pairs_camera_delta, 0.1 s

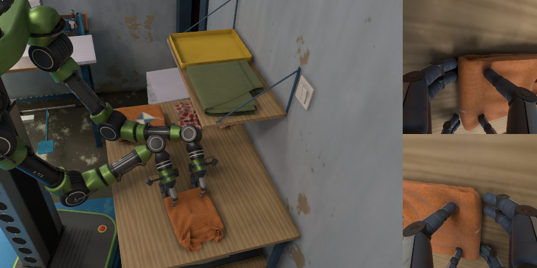R -125 259 1430, 5 84 54, -47 -45 76, 41, tips 0 -30 146, 12 29 147, -12 29 147. L -8 230 1476, 3 88 46, 35 43 -84, 41, tips 0 30 146, 12 -28 147, -12 -28 146. Base. Camera 2057, 6 -72 -70

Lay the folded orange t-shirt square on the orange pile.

R: position x=-1 y=+4 z=+4 grip=-1 thumb thumb_x=+0 thumb_y=+0 thumb_z=+0 index index_x=+0 index_y=-1 index_z=+0 middle middle_x=+0 middle_y=+0 middle_z=+0 | L: position x=-1 y=+7 z=+6 thumb thumb_x=+0 thumb_y=+0 thumb_z=+0 index index_x=+0 index_y=-1 index_z=+0 middle middle_x=+0 middle_y=+0 middle_z=+0 | base forward=+0 left=+0 turn_left=+0.0
